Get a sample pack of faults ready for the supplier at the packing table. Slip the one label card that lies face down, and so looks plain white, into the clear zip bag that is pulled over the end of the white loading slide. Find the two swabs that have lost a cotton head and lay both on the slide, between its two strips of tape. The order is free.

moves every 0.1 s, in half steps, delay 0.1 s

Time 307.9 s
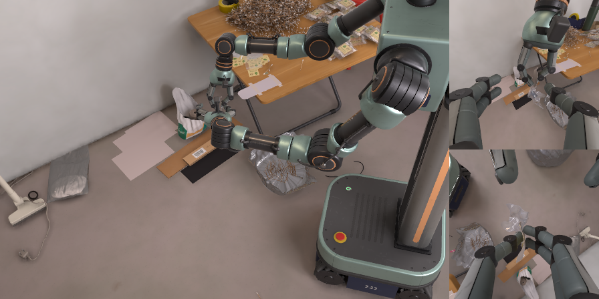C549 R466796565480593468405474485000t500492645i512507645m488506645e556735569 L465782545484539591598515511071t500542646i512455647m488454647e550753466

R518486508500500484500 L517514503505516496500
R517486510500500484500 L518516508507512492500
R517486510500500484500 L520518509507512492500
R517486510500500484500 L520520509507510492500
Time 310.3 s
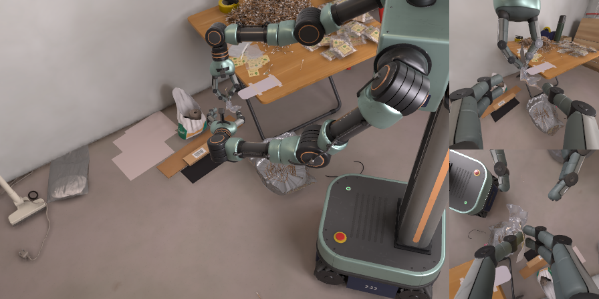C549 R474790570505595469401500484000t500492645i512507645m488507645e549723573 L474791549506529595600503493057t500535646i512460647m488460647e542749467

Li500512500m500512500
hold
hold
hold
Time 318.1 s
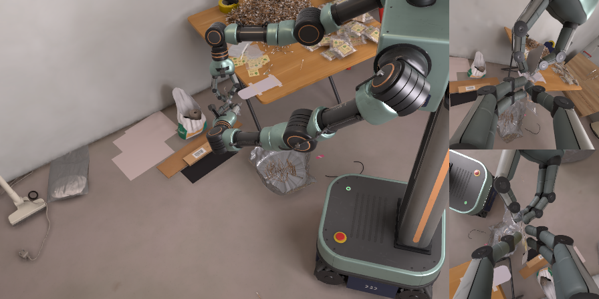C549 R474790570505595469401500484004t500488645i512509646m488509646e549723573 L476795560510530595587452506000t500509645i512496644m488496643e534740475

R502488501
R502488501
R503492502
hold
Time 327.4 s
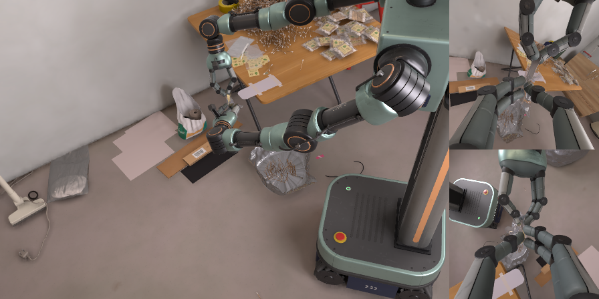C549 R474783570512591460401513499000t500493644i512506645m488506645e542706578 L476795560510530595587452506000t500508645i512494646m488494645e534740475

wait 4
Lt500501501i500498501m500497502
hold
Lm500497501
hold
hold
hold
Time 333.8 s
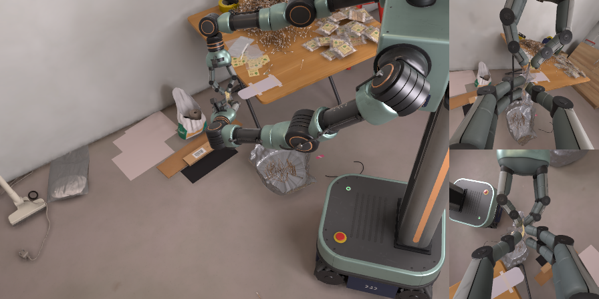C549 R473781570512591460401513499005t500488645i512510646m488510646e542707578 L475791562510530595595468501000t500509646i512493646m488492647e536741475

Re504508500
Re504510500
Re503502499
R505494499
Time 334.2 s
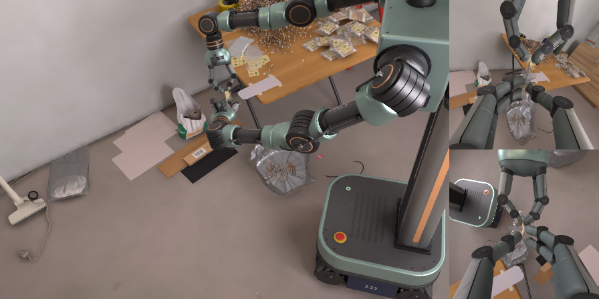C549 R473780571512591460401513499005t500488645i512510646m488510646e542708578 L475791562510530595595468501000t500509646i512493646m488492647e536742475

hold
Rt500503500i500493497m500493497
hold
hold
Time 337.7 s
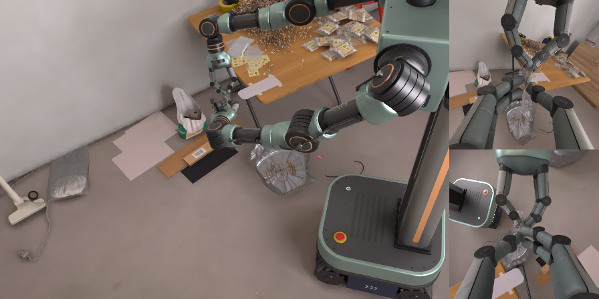C549 R474783570512591460401513499000t500491645i512503643m488503643e542706578 L475791562510530595595468501001t500509646i512492647m488490647e536741475

R506498497
hold
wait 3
Rt500495500
hold
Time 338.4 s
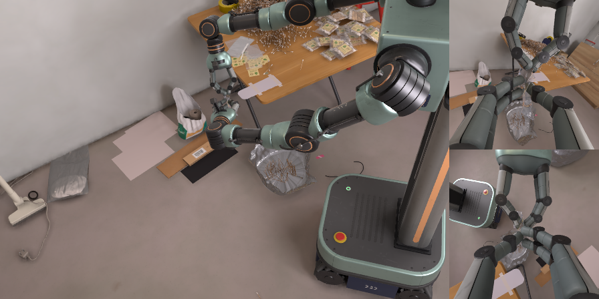C549 R474783570512591460401513499000t500491645i512503643m488503643e542706578 L475791562510530595595468501001t500509646i512492647m488490647e536741475

hold
hold
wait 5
R504490500
R504484505
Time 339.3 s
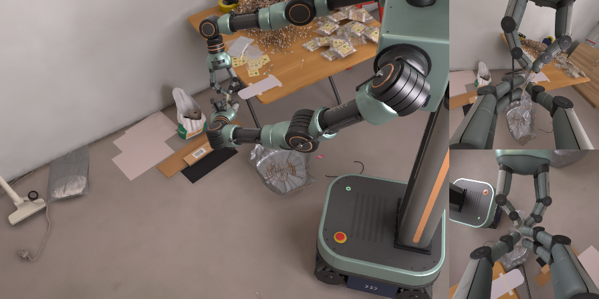C549 R474783569512591460401513499000t500486645i512503643m488503643e542706578 L475791562510530595595468501001t500509646i512492647m488490647e536741475

R503482506e505504503
R504482505e505512503
Re505510499
hold
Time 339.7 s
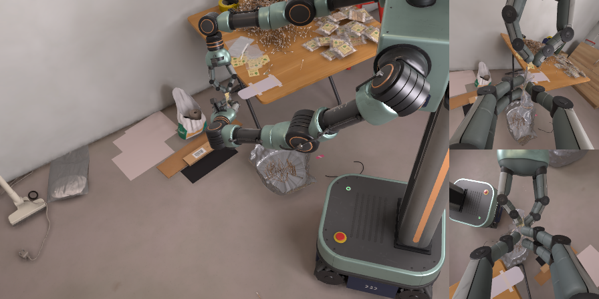C549 R473780571512591460401513499000t500486645i512503643m488503643e542707578 L475791562510530595595468501001t500509646i512492647m488490647e536741475

hold
hold
Ri500512503m500512503
Ri500511502m500511502
Ri500512502m500511502
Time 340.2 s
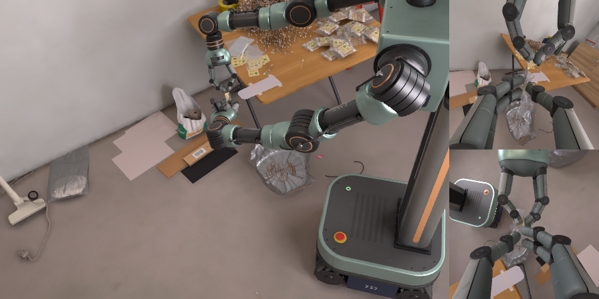C549 R473780571512591460401513499002t500486645i512505644m488505644e542708578 L475791562510530595595468501001t500509646i512492647m488490647e536741475

Ri500512502m500512502
Ri500512502m500512502
Ri500512501m500512501
Ri500512500m500512500
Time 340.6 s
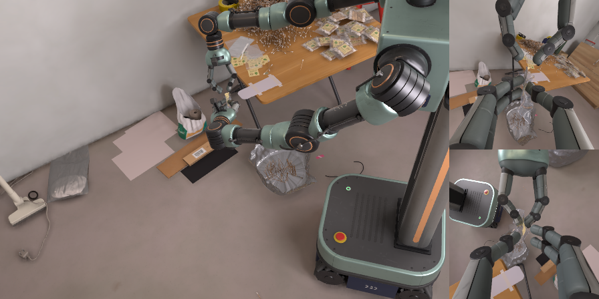C549 R473780571512591460401513499017t500486645i512520647m488520647e542708578 L475791562510530595595468501001t500509646i512492647m488490647e536741475

Ri500512500m500511500
Ri500512500m500512500
Ri500510500m500511500
hold
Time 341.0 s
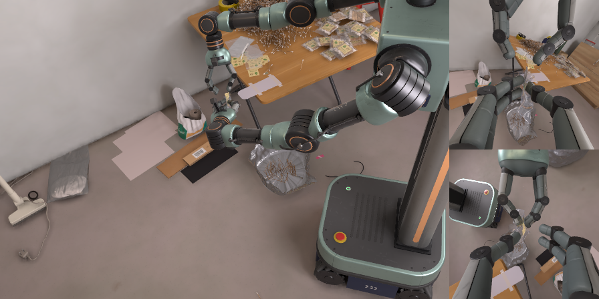C549 R473780571512591460401513499031t500486645i512534647m488533647e542708578 L475791562510530595595468501001t500509646i512492647m488490647e536741475

hold
Ri500502500
hold
L505496499
L510494499
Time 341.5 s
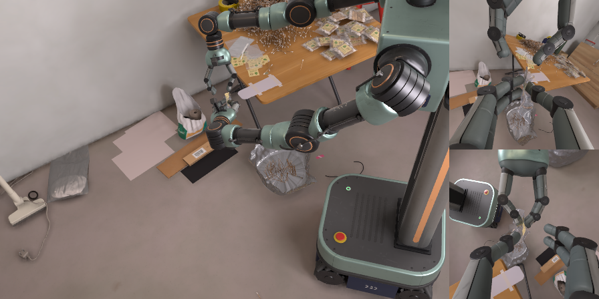C549 R473780571512591460401513499038t500486645i512540647m488541647e542708578 L475791562510530595595468501001t500509646i512492647m488490647e536741475

L513494501
L515494502
L515494502
L513494501
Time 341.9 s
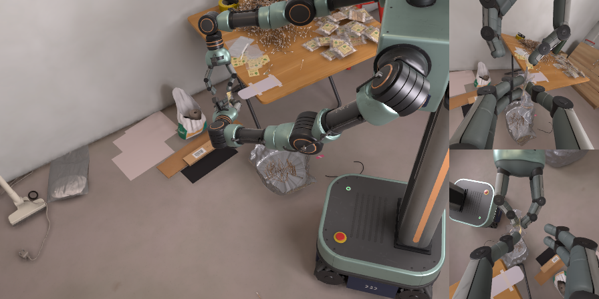C549 R473780571512591460401513499038t500486645i512541647m488541647e542707578 L477790562510530595595468501001t500509646i512492647m488490647e539744475

L511494502
L507496500
hold
hold
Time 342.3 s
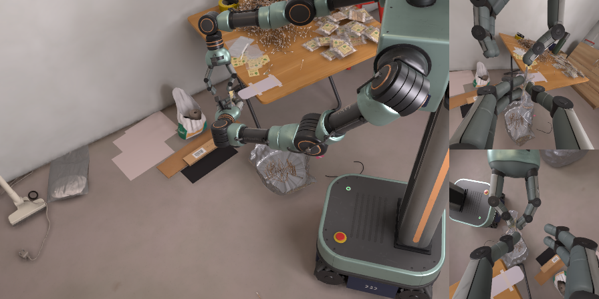C549 R473780571512591460401513499038t500486645i512541647m488541647e542707578 L479790562510530595595468501001t500509646i512492647m488490647e542745475

hold
hold
hold
L500498500
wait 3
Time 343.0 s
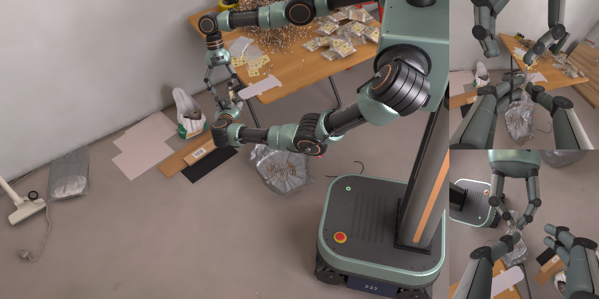C549 R473780571512591460401513499038t500486645i512541647m488541647e542707578 L479790563510530595595468501001t500509646i512492647m488490647e541745475

L503494499
L502492501
L503490502
L503490502
L503490502
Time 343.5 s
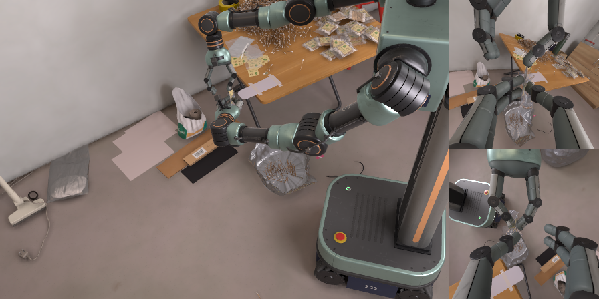C549 R473780571512591460401513499038t500486645i512541647m488541647e542707578 L478789563510530595595468501001t500509646i512492647m488490647e542745476

L503492502
L502494501
hold
hold
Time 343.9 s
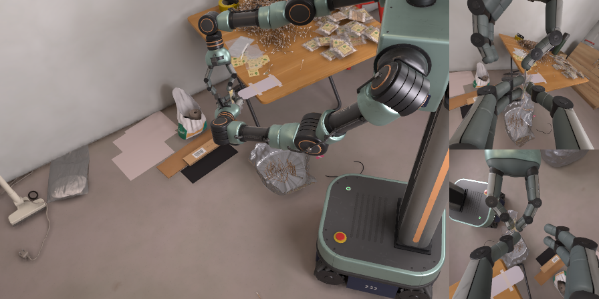C549 R473780571512591460401513499038t500486645i512541647m488541647e542706578 L479788563510530595595468501001t500509646i512492647m488490647e542745476

hold
hold
Li500502498m500502499
hold
Lm500501500
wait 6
L503496499
L503494502
L503492502
L502492501
hold
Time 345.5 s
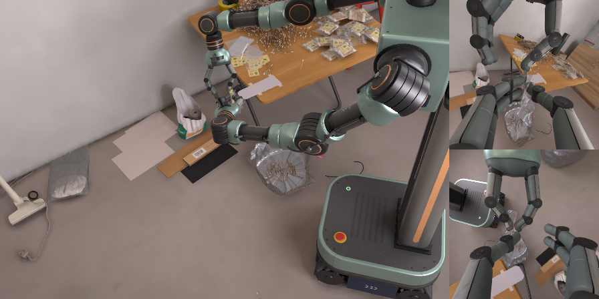C549 R473780571512591460401513499037t500486645i512541647m488541647e542706578 L479787564510530595595468501000t500509646i512493646m488491647e542746476

hold
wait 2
L503494499
L502492501
L503492502
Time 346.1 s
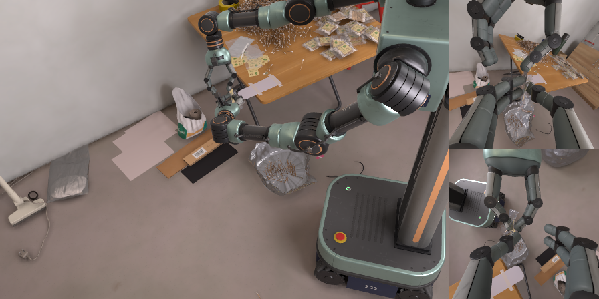C549 R473780571512591460401513499037t500486645i512541647m488541647e542706578 L479787564510530595595468501000t500510646i512493646m488491647e542746476

hold
L503494499
hold
hold
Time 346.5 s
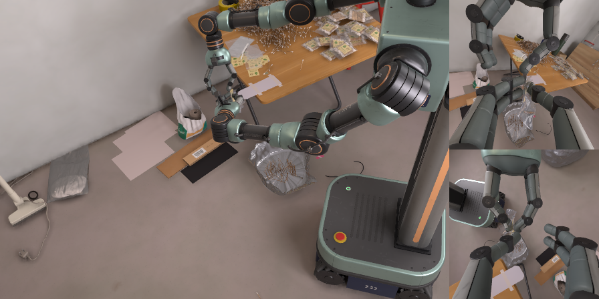C549 R473780571512591460401513499037t500486645i512541647m488541647e542706578 L479786564510530595595468501001t500510646i512493646m488491647e543746476

hold
R508492502e507520500
R508486507
R508484509
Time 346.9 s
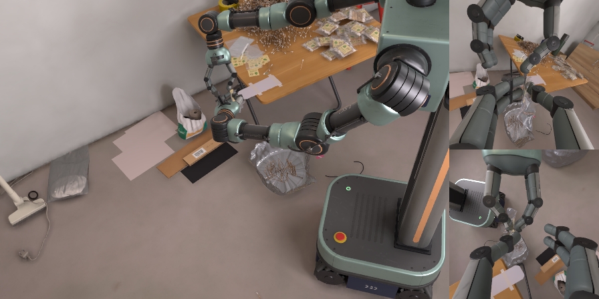C549 R473779571512591460401513499038t500486645i512541647m488541647e542708578 L479786564510530595595468501000t500510646i512493646m488491647e543746476

R509484508
R510490503
hold
hold
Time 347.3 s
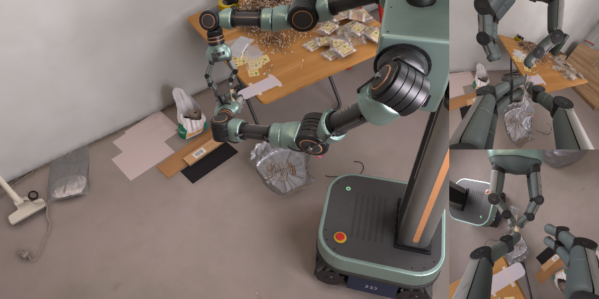C549 R474777573512591460401513499038t500486645i512541647m488541647e544713579 L479786564510530595595468501000t500510646i512493646m488491647e543746476

R503496499
hold
Rt500487501
Rt500487501
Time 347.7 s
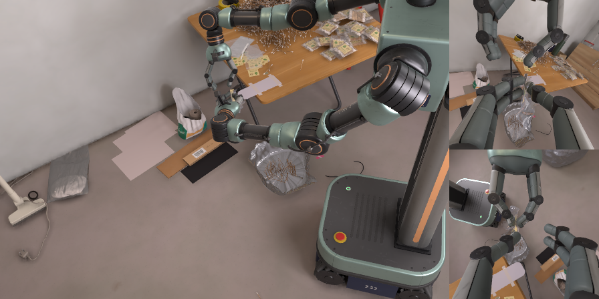C549 R474777573512591460401513499038t500485645i512541647m488541647e544712579 L479786564510530595595468501000t500510646i512493645m488491647e543746476

Rt500487500
Rt500489500
hold
Rt500495500
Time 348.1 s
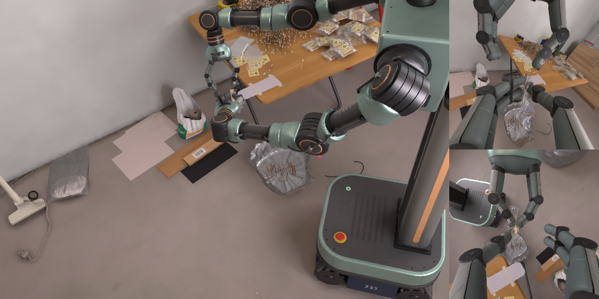C549 R474777573512591460401513499054t500469646i512541647m488541647e544712579 L479786564510530595595468501000t500510646i512493645m488491647e543746476

hold
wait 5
R505496496
hold
hold
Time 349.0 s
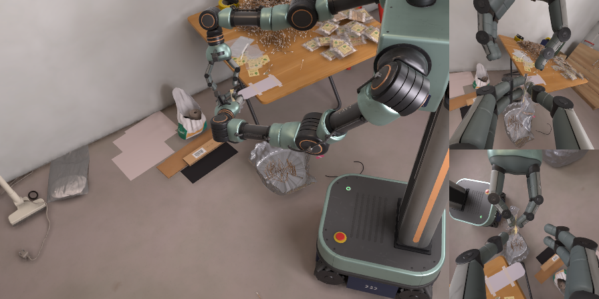C549 R474777573512591460401513499058t500466646i512541647m488541647e544712579 L479786564510530595595468501000t500510646i512493645m488491647e543746476

hold
R505496499498502503500
R507498500496504507500
R513500501492506509500
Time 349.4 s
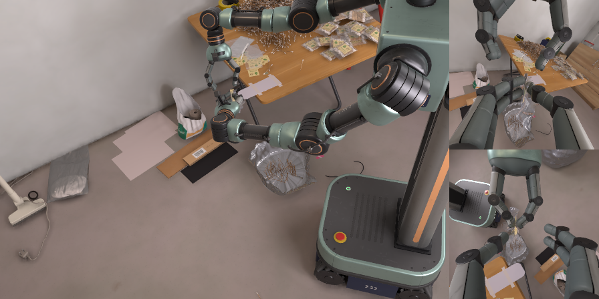C549 R474777573510591459401511500058t500466646i512541647m488541647e545714578 L479786564510530595595468501000t500510646i512493645m488491647e543746476

R514500499489510512500
R516502500486514517500
R518502501484516521500
R521502500480516523500
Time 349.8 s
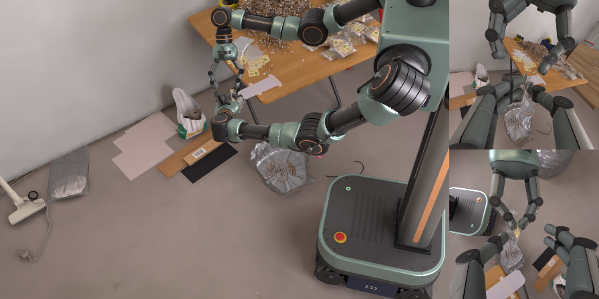C549 R476777573497587451400501507058t500466646i512541647m488541647e553728579 L479786564510530595595468501000t500510646i512493645m488491647e543746476

R522504499479518525500
R522506499478520527500
R522504499478520527500
R522502499478518527500
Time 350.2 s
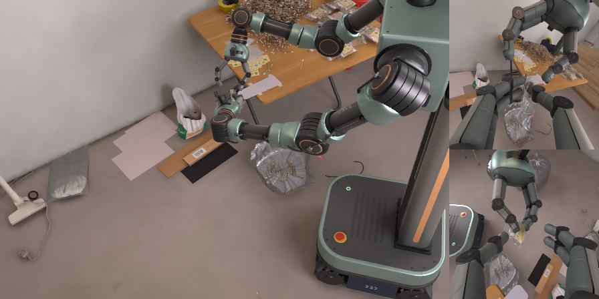C549 R480778573474576440404485522058t500466646i512541647m488541647e568743582 L479786564510530595595468501000t500510646i512493645m488491647e543746476

R522504499478518527500
R519506499479518525500
R517504498482516524500
R514502499485514519500
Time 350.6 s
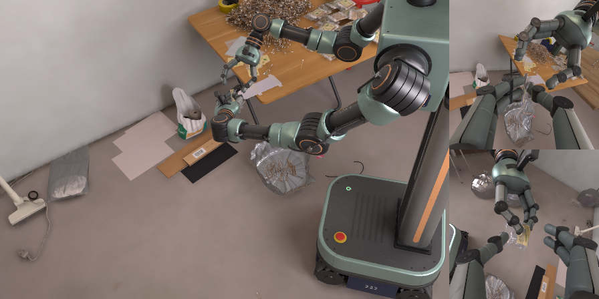C549 R484779573453559434412473539058t500466646i512541647m488541647e585752585 L479786564510530595595468501000t500510646i512493645m488491647e543746476

R513502498487512515500
R508502498491508511500
R505500499496504507500
R503498499498502503500
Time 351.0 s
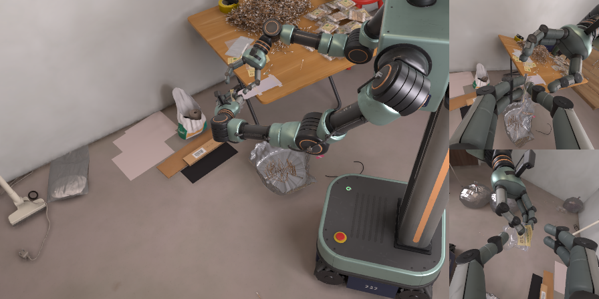C549 R485780573443548434418468547058t500466646i512541647m488541647e594756586 L479786564510530595595468501000t500510646i512493645m488491647e543746476

R503498499
hold
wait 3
R499500497
hold
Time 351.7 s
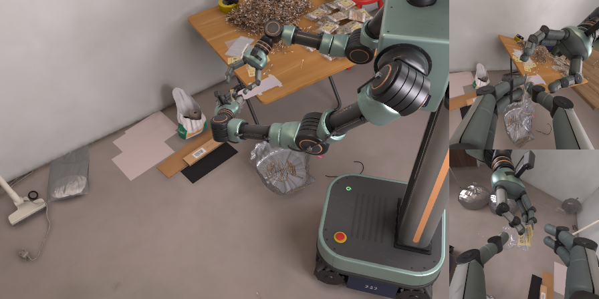C549 R486780573442547434419467548058t500466646i512541647m488541647e595756586 L479786564510530595595468501000t500510646i512493645m488491647e543746476

R498498499
hold
hold
hold
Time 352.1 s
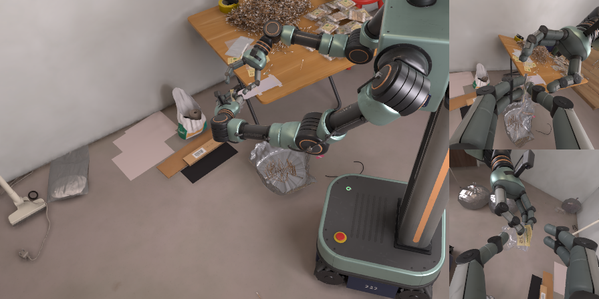C549 R485780573442547433419467548058t500466646i512541647m488541647e595756586 L479786564510530595595468501000t500510646i512493645m488491647e543746476

R501498498502500497500t500506500i500492500m500492500 L501498498501500503500
R500498500502500492500i500488500m500488500 L501498498500502504500
R499496502503502486500t500506500i500488500m500488500 L501498498500502507500
R498496503507502479500t500506499i500488499m500488499 L501498498502504513500
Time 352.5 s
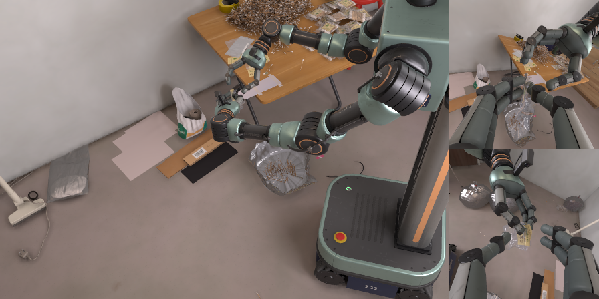C549 R485780573444550434418470548045t500471646i512533647m488533647e594756586 L479786564510530595595470500000t500510646i512493645m488491647e543746476

R496496502510502474500t500509498i500496499m500496499 L501498498503504515500
R494496503512502470500t500503500i500497500m500497500 L501496498502504517500
R495496504513502466500t500504499i500497499m500497499 L501498498502506517500
R494496506514502464500t500509497i500491498m500491498 L500498500503506518500
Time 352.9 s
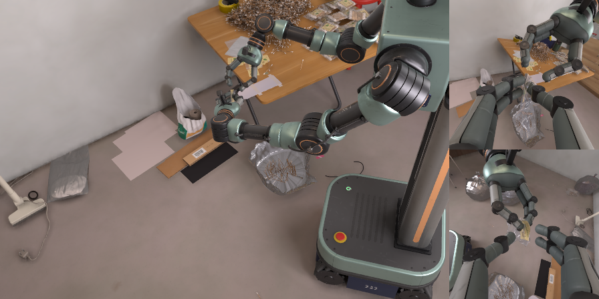C549 R484780574454565440414483547032t500477645i512526646m488526647e587754585 L479786564509530595598482497000t500510646i512493645m488491647e543746476

R494498506513502466500t500501500i500499500m500499500 L498498499503506518500
R495496504513502469500t500496501i500500501m500500501 L501496498502506517500
R498496503511502472500 L501496498501504514500
R498496503509500475500 L503498499502504513500
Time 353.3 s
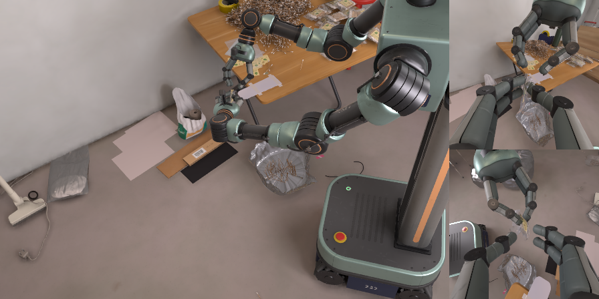C549 R483780576472580448412500548027t500478645i512523646m488523646e576748582 L478786564509530595600494492000t500510646i512493645m488491647e542745476

R496496502507500483500 L503498499501504510500
R497496501504500489500 L501496498501502505500
R501498498
hold
